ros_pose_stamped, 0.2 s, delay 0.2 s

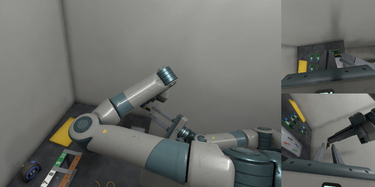R 508 402 154, 61 79 6, 36 -35 87, 30. L 541 456 178, 41 24 -88, -8 -95 -30, 7. Camera -141 514 744, 80 -5 -60, 3 -99 12
right_pose: {position: {x: 0.5077, y: 0.4019, z: 0.1543}, orientation: {x: 0.379, y: 0.570, z: 0.727, w: 0.051}}
right_gripper: {position: 0.0303}
left_pose: {position: {x: 0.5405, y: 0.4558, z: 0.1776}, orientation: {x: -0.966, y: 0.071, z: -0.203, w: 0.141}}
left_gripper: {position: 0.0067}

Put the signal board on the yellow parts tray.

right_pose: {position: {x: 0.4810, y: 0.3833, z: 0.1426}, orientation: {x: 0.379, y: 0.568, z: 0.729, w: 0.051}}
left_pose: {position: {x: 0.5295, y: 0.5036, z: 0.1617}, orientation: {x: -0.965, y: -0.017, z: -0.213, w: 0.155}}
left_gripper: {position: 0.0000}
